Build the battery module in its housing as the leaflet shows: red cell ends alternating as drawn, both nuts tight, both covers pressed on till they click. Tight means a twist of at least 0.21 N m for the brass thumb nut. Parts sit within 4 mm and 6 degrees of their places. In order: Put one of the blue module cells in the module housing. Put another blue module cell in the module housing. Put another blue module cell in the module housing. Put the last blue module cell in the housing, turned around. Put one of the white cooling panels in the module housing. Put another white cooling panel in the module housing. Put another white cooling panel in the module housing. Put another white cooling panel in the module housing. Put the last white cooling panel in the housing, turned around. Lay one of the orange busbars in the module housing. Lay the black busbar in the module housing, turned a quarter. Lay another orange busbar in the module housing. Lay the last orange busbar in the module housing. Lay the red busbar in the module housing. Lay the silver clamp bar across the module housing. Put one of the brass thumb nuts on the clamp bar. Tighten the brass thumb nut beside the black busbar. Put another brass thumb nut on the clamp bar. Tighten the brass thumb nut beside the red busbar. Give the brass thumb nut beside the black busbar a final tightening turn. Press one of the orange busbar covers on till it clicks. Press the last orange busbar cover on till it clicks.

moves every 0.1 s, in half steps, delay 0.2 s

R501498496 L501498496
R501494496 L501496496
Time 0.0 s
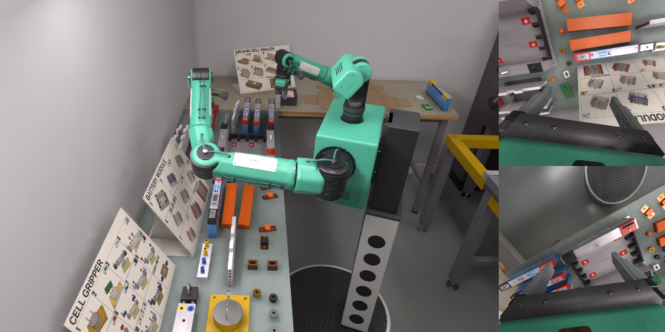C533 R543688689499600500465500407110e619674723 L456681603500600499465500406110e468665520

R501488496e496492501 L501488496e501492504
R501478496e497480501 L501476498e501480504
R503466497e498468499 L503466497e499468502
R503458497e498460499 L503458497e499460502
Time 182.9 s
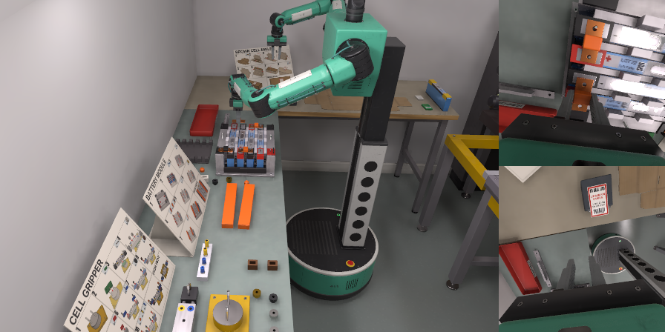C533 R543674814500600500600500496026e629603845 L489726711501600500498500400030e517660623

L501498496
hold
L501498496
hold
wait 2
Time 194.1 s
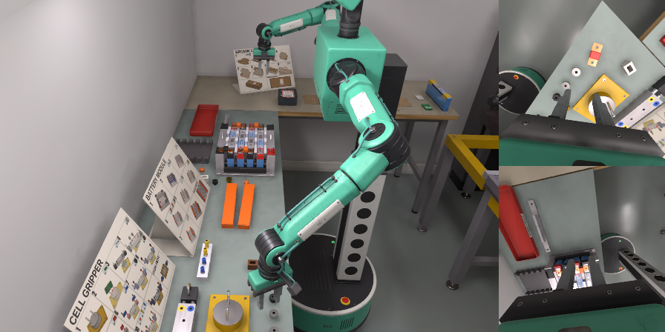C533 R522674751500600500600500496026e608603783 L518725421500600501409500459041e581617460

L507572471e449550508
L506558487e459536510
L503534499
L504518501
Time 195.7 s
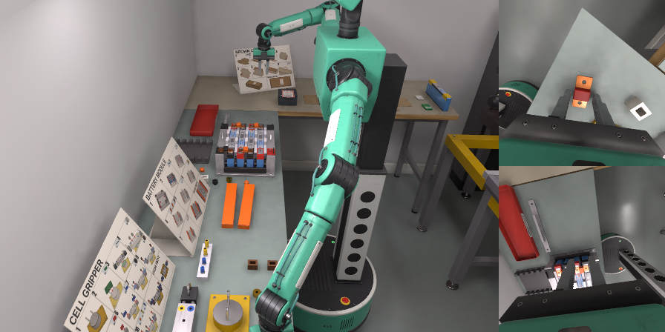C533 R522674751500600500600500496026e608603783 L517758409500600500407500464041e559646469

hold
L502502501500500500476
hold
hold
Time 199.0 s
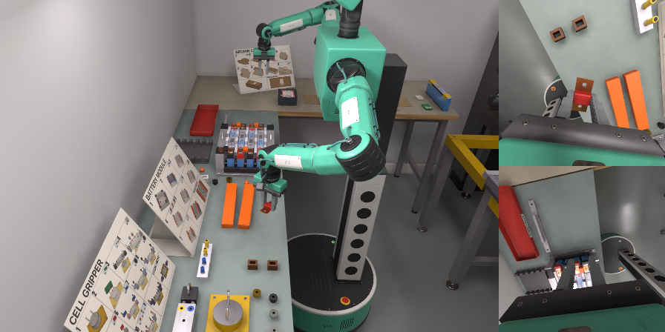C533 R522674752500600500600500496026e608603783 L520719534500600500421500561030e567626463

L509494627500530500500
L507494625502530501500
L507494626502530501500e384566584
L507494625500530500500e385560595
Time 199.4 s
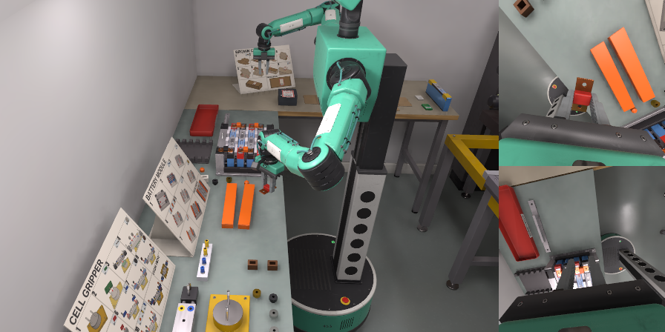C533 R522674752500600500600500496026e608603783 L521719557500600500434500575030e550637470

L507494625500530500500e391558607
L509494627502530501500e400552619
L507494625502530501500
L508494623500530500500
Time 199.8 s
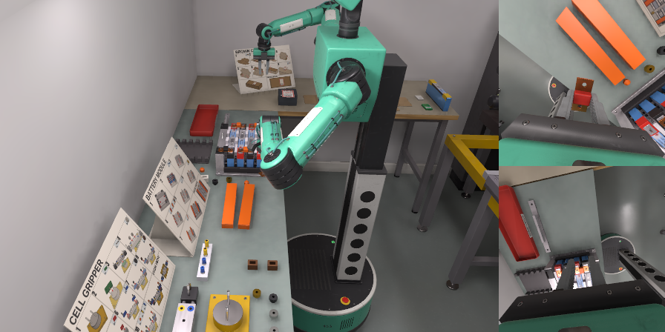C533 R522674752500600500600500496026e608603783 L522718588500600500455500589030e520654496

L508494623500528500500
L508494623502528501500
L507494625502530501500
L508494623502530501500
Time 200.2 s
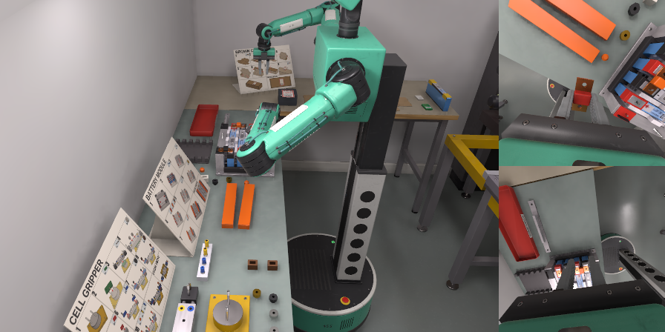C533 R522674752500600500600500496026e608603783 L522717611500600500472500596030e508659516

L508496623502530501500
L507502612502528501500
L505520586501520503500
L504536558501514503500
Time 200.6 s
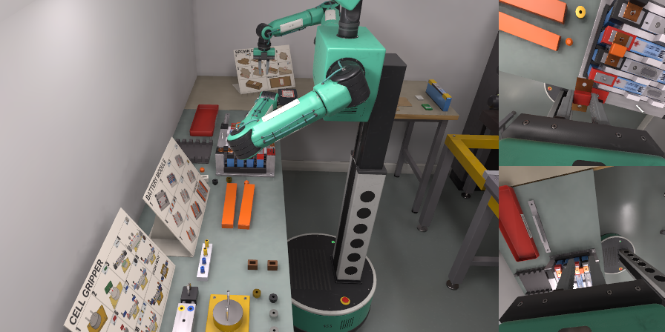C533 R522674752500600500600500496026e608603783 L523717638500600500494500600030e499662545

L502540526
L501532504
L501518496
hold
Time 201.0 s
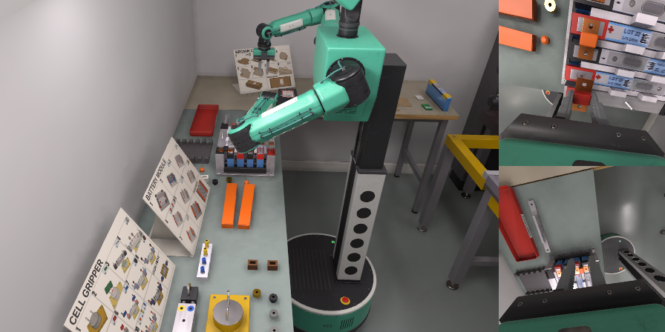C533 R522674752500600500600500496026e608603783 L523725649499600500503500600030e499665559

hold
hold
L503498497
hold
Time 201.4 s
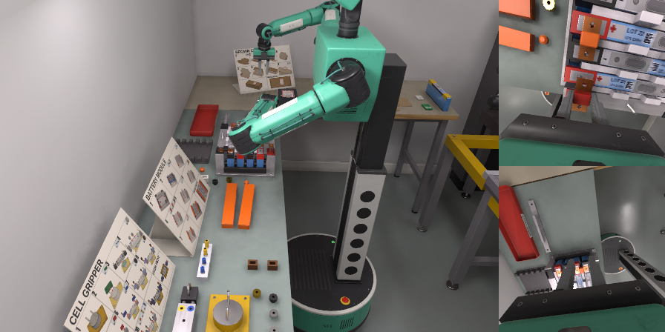C533 R522674752500600500600500496026e608603783 L523726649499600500502500600030e499665559

L501502496
L499506496
L499508496
L499508496
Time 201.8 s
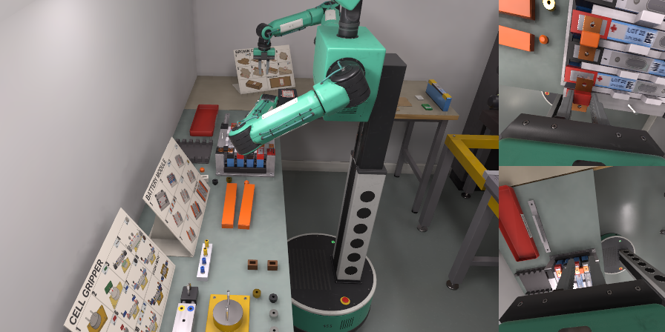C533 R522674752500600500600500496026e608603783 L523726648499600500502500600030e500666559

L498508493
L498508493
L499508496
L501508498
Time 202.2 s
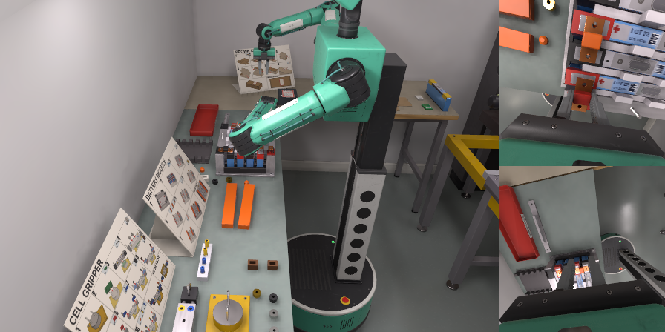C533 R522674752500600500600500496026e608603783 L522729648499600500503500600030e500666558

L501508498
L503508499
L503508497
L503510499
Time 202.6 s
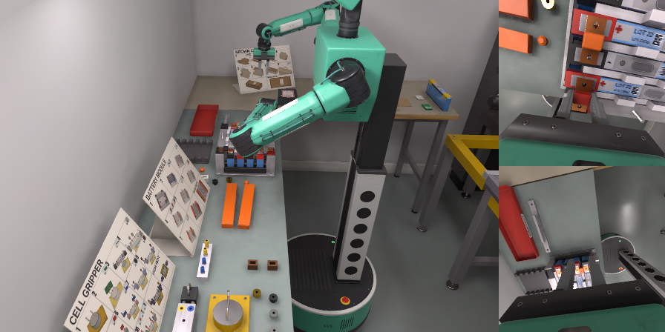C533 R522674752500600500600500496026e608603783 L522731648499600500502500600030e500667558

L503510499
L503508499
L503502499500500500500
L503498499
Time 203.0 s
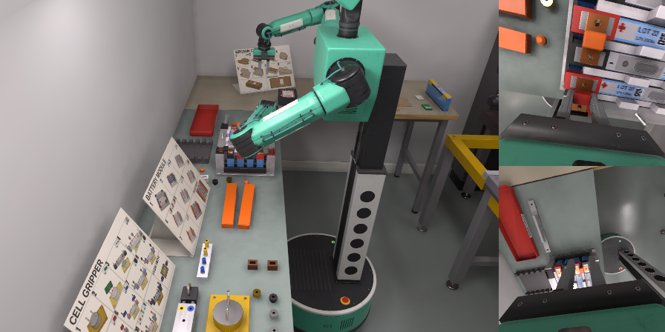C533 R522674752500600500600500496026e608603783 L522733647499600500502500600030e501668558

hold
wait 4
R485518508 L501498498500500500514
R465542518 L501498498500500500511
R442566529 L501498498
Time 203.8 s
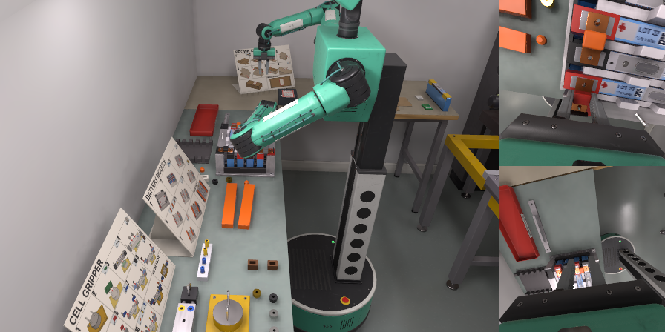C533 R522674752500600500600500496026e608603783 L522733647499600500502500600030e501668558

R429580538500498500500 L501494498
R424586540 L501472498
R421588541 L503444492
R421588541 L499420472
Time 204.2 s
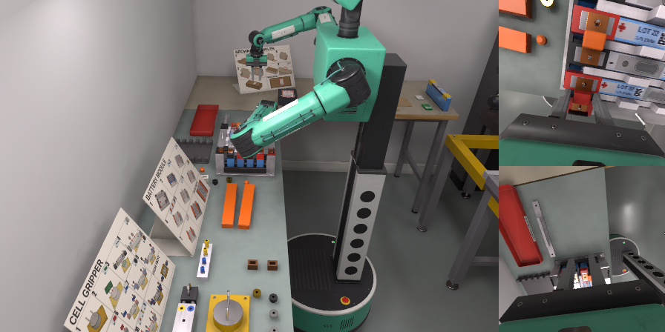C533 R511687758500600499600500496026e597611785 L522732648499600500502500600041e501668558

R421588541504498501500 L494410448
R422588539 L486418420
R422586539502498501500 L483434399
R424582540 L482450389
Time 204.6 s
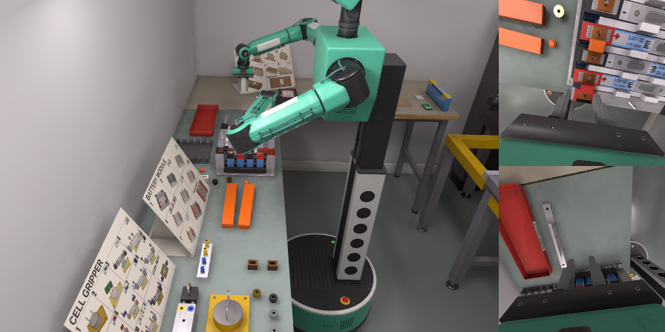C533 R493706767500600499600500497026e581626784 L522717643499600500502500600041e497661553

R429576538 L483458385
R439566532e429552466 L482462382
R451552526504500501497e437538469 L482464382
R467532518504498501497 L482466382
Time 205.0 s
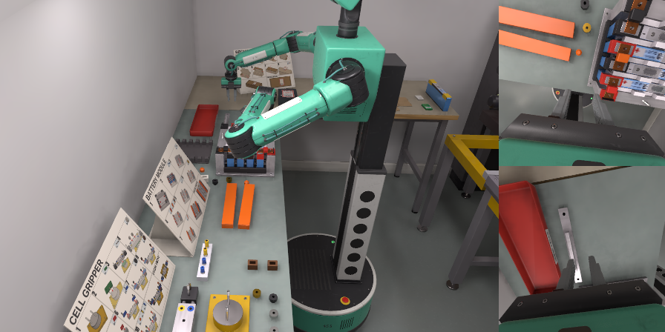C533 R475726776501600499600499497026e562644777 L517705617499600500502500600041e500649523

R480518510 L481466380
R494506506501500503500 L482466382
R500500500 L481466384
L481466384
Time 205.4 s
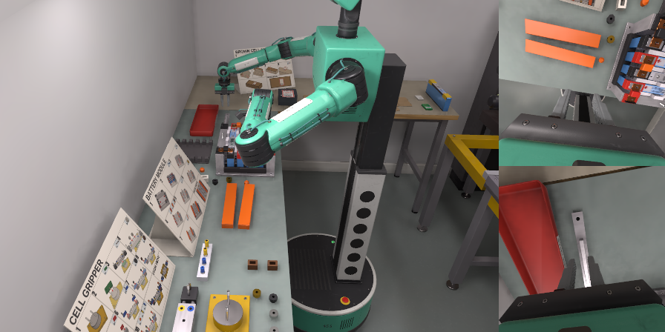C533 R468733780501600500600499498023e556647773 L513697593500600500502500600041e513639497

L481466384
L479466384
L480466382
L480466382
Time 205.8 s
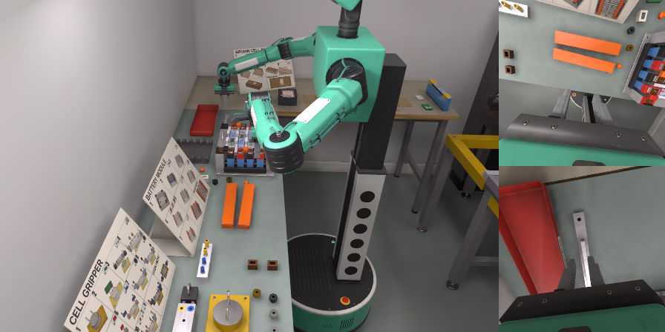C533 R468733780500600500600500498023e556647773 L509691571500600500502500600041e529632480

L480466382
L481466386
L481466386498500499500
L482466389
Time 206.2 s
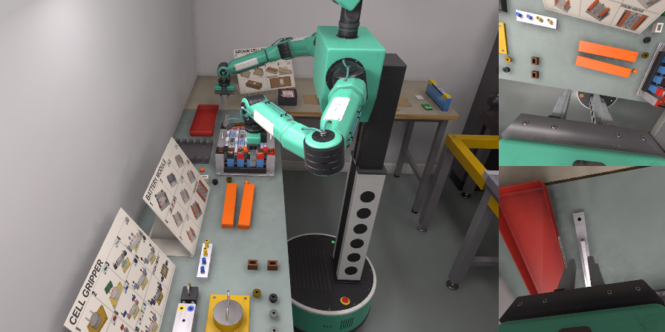C533 R468733780500600500600500498023e556647773 L505683543500600501502499600041e558621464

L483470398
L486474415
L488480433
L492486453
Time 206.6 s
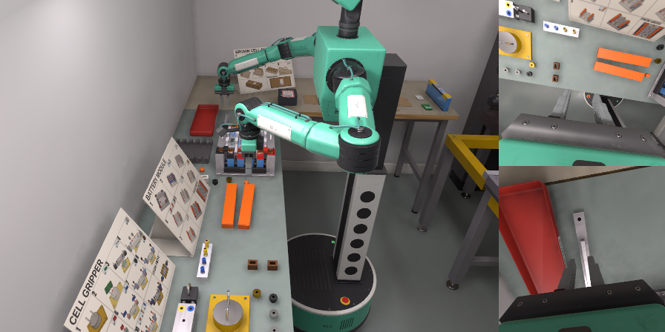C533 R468733780500600500600500498023e556647773 L501676520500600500502500600041e574617461

L497492472
L501494485
hold
L502498501
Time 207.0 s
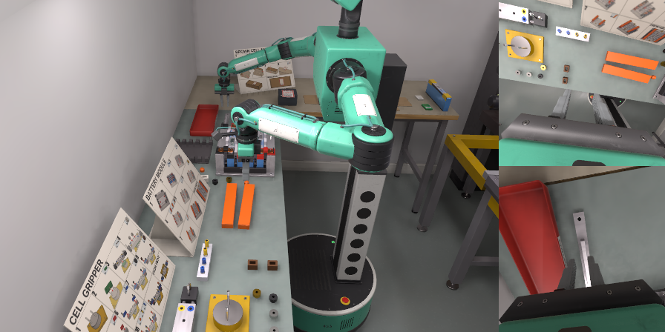C533 R468733780500600500600500498023e556647773 L499674512500600500502500600041e577616461

hold
hold
hold
R502498501
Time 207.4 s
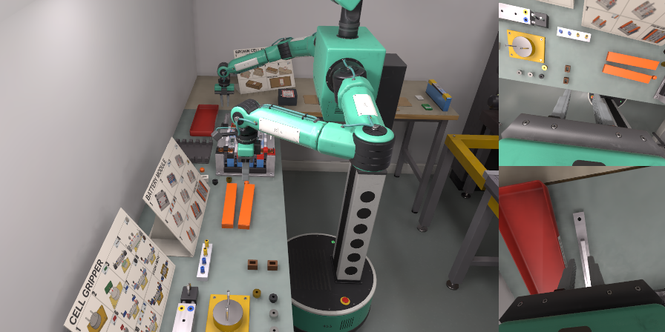C533 R468733780500600500600500498023e556647773 L499674512500600500502500600041e577616461

R499498502
hold
hold
hold
R506522500500502500500
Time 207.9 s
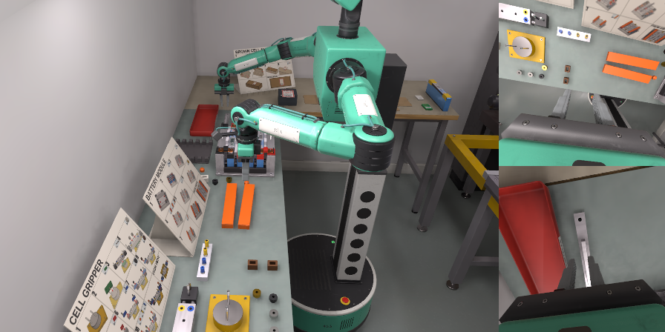C533 R468733780500600500600500498023e555648773 L499674512500600500502500600041e577616461

R510548501500504500500
R510564501
R506564502500502500500
R506556502
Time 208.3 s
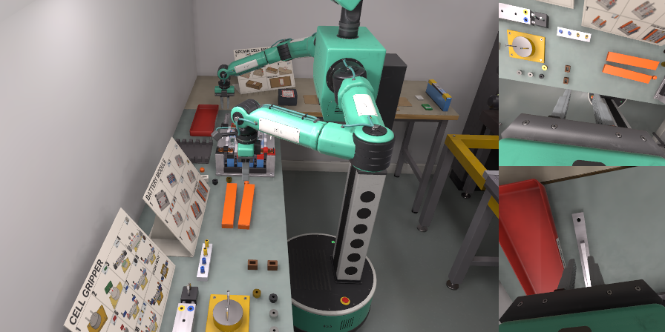C533 R469740780500600500600500496023e554651771 L499674512500600500502500600041e577616461

R504542499
R504528499
R503520499
R503510499
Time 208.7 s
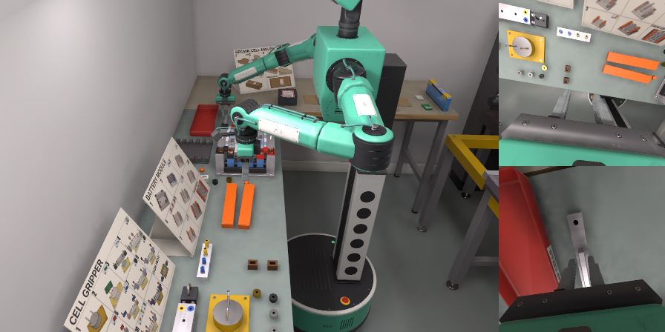C533 R469750781500600500600500496023e552655768 L499674512500600500502500600041e577616461

hold
hold
R502498501500500500477
hold
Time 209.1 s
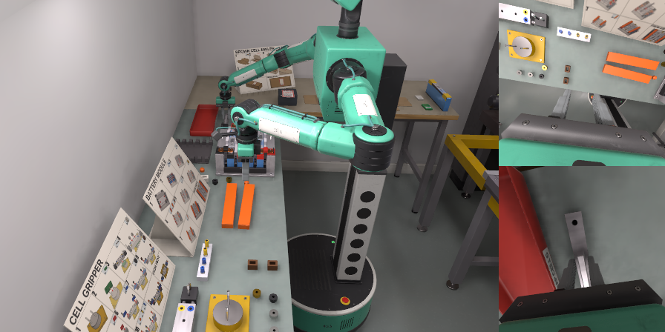C533 R469754781500600500600500495023e551657767 L499674512500600500502500600041e577616461

hold
hold
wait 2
R501466498
R501432498
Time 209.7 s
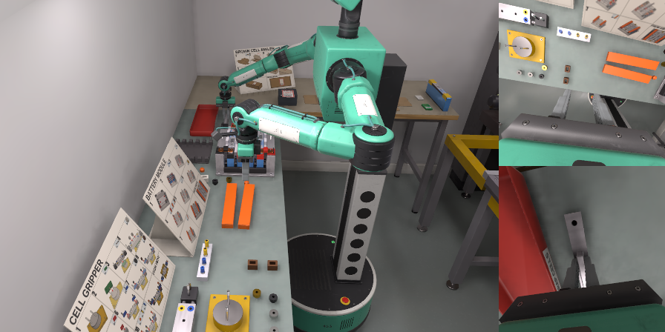C533 R469754781500600500600500495012e551657767 L499674512500600500502500600041e577616461

R501396496
R504380489498496499500
R504370476498490499500
R507374460498484499500
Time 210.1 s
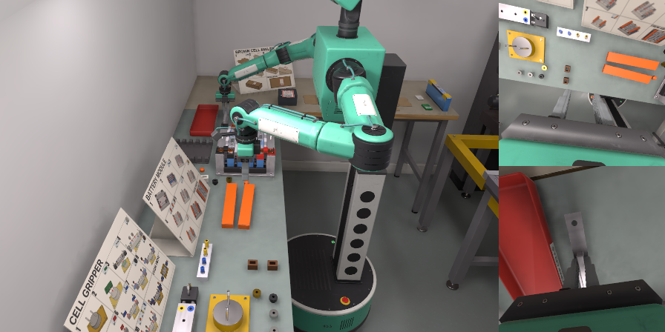C533 R469739780500600501600500496012e556648773 L499674512500600500502500600041e577616461

R509386440498474499500
R512400420497464501500
R516424400498456499500
R519444386498450499500
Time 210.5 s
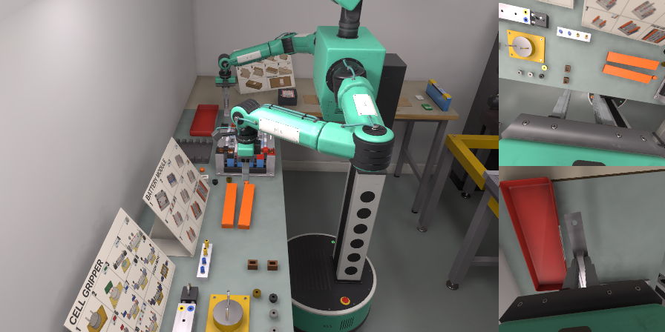C533 R470717773501600501600499508012e561641777 L499674512500600500502500600041e577616461

R519468378496446499500
R520484374496444499500
R522492370498442499500e472510489
R522494370498442499500
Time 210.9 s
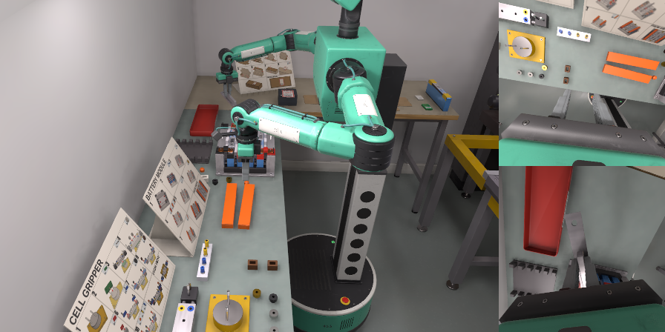C533 R475705747500600501588499547012e561639778 L499674512500600500502500600041e577616461

R522496375496444499500
R523498373496444499500
R522498375498444499500
R523498373499444497500
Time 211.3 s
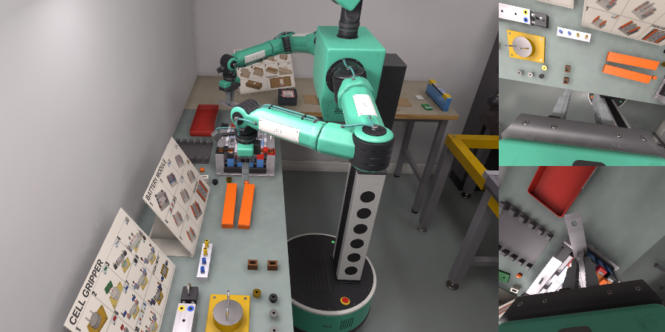C533 R479705720500600500561500579012e553642774 L499674512500600500502500600041e577616461

R522506377499444497500
R520514380498446499500e437532450
R518528401498456499500e446530453
R516538425498466499500
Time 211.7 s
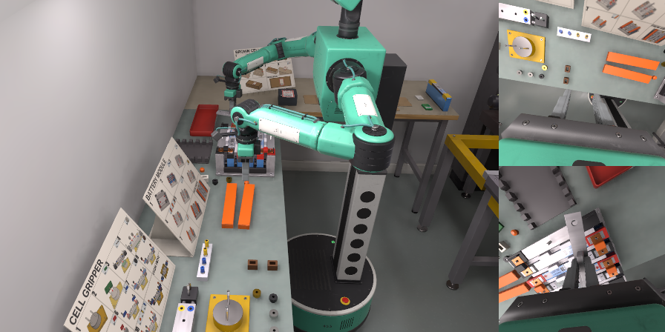C533 R483706697500600501528499596012e543648767 L499674511500600500502500600041e577616461

R511540459498482499500
R507532485498492499500
R505518497
R504506501
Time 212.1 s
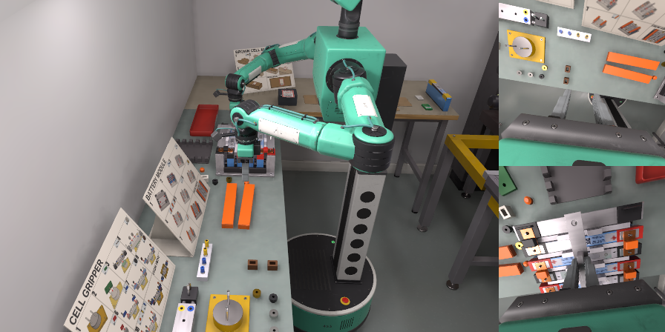C533 R486713680500600500503500600012e535654759 L499674511500600500502500600041e577616461

hold
hold
R501496503501500498500
hold
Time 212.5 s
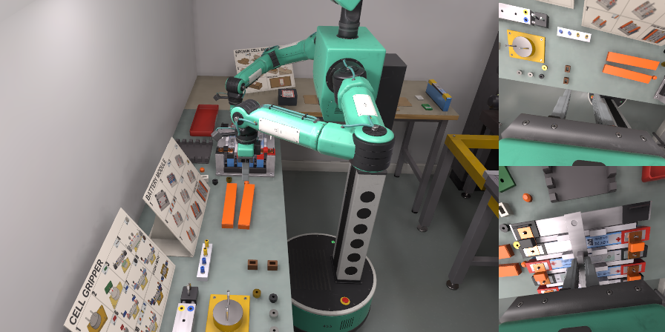C533 R487716679500600500502500600012e535655758 L499674511500600500502500600041e577616461

hold
R506500506499504497500
R510502509497506495500
R508502509497506495500
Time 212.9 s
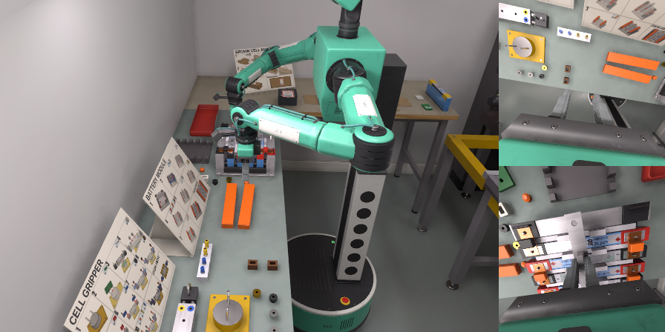C533 R487717680501600500503500600012e536655758 L499674511500600500502500600041e577616461

hold
hold
hold
R504498501
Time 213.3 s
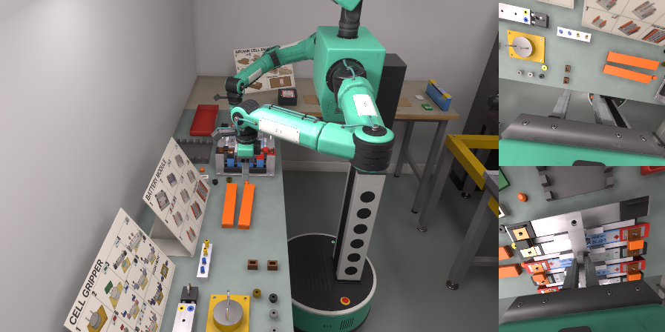C533 R487717681503600499506501600012e536655759 L499674511500600500502500600041e577616461

R504502501501500496500
R504506501499500496500
R504508499
R504508501
R504508501501498498500
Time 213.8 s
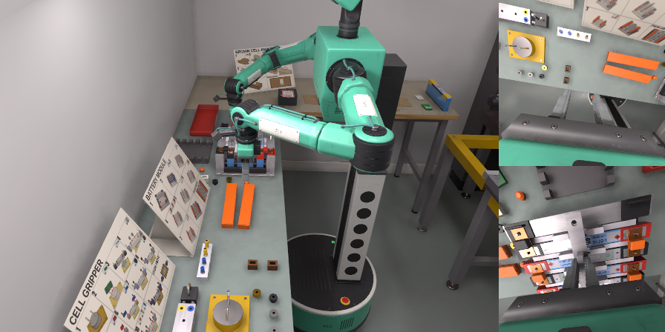C533 R487719681504600499506501600012e536656758 L499674511500600500502500600041e577616461

R504508501
R504508501
R504508501
R504508501
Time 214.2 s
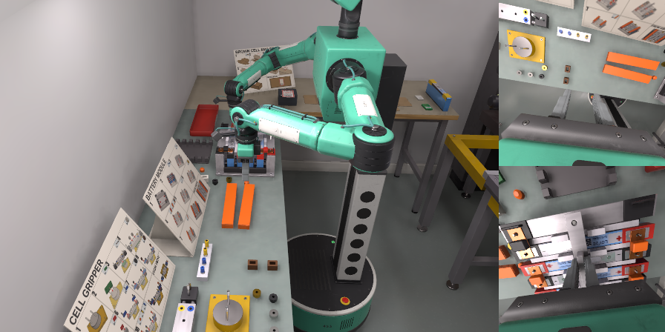C533 R487721681505600499505501600012e536657758 L499674511500600500502500600041e577616461

R504508501
R504508501
R504508501
R504506501
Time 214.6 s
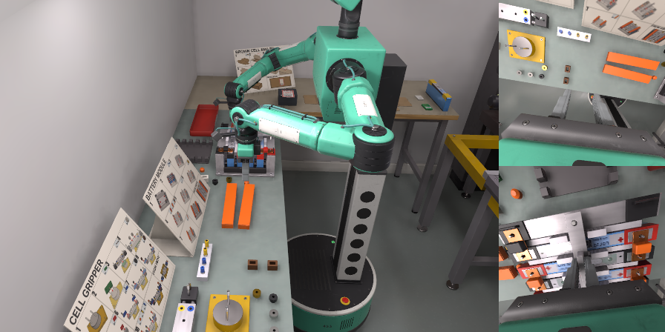C533 R487724681505600499505501600012e537658758 L499674511500600500502500600041e577616461

R504506501
R504508501
R504508501
R504508501
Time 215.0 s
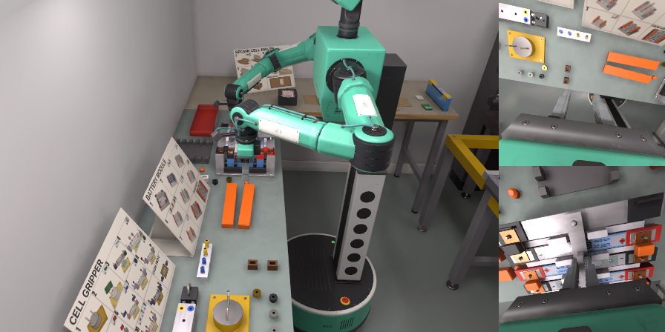C533 R487725681505600499505501600012e537659757 L499674511500600500502500600041e577616461

R504506501
hold
R504500501
hold
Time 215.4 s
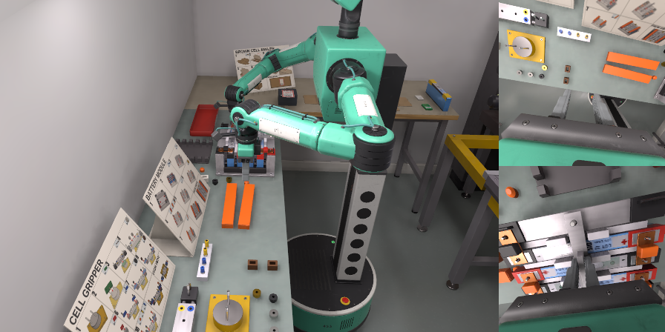C533 R487727681504600499505501600012e537659757 L499674511500600500502500600041e577616461

hold
R504502501
R504504501
R502506501
R502504501
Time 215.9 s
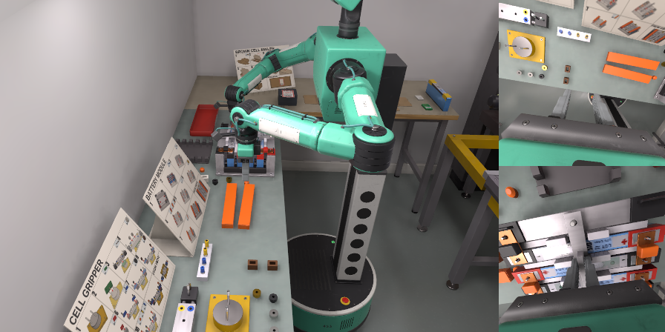C533 R488727681504600499505501600012e537659757 L499674511500600500502500600041e577616461

R502498501
hold
hold
hold
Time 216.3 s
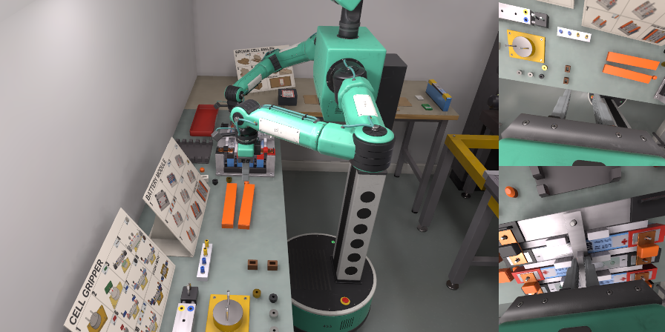C533 R487727681505600499505501600012e537660757 L499674511500600500502500600041e577616461

hold
hold
R504500501500500500514
R504498501500500500506
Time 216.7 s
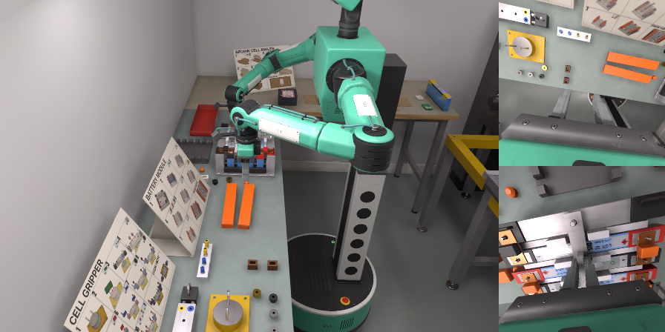C533 R487727681505600499505501600012e537659757 L499674511500600500502500600041e577616461

hold
hold
hold
hold
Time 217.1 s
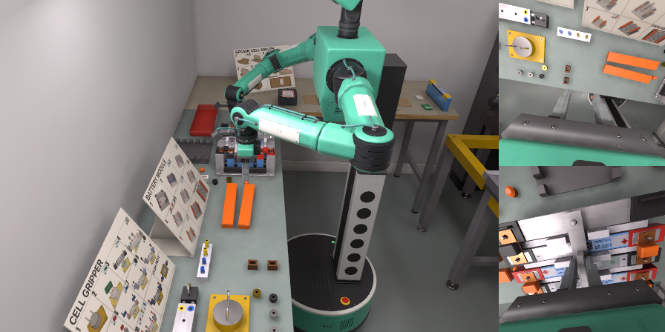C533 R488727681505600499505501600018e537659757 L499674511500600500502500600041e577616461

R502490501
R502464501
R499440496498494499503
R496428473498476499500
R493436451497458501506
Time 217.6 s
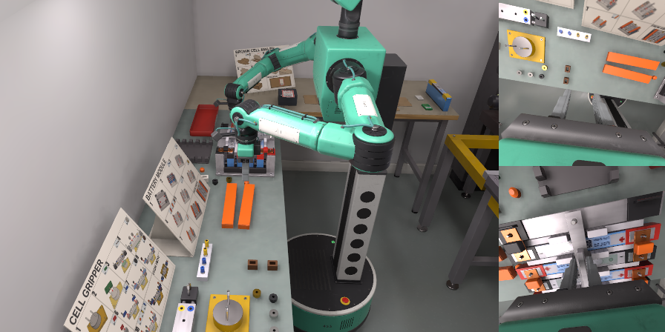C533 R488722681505600499504501600018e537658757 L499674511500600500502500600041e577616461

R492460434497444501500
R490484427499436502500
R488496427499434502500
R491502425497432503505
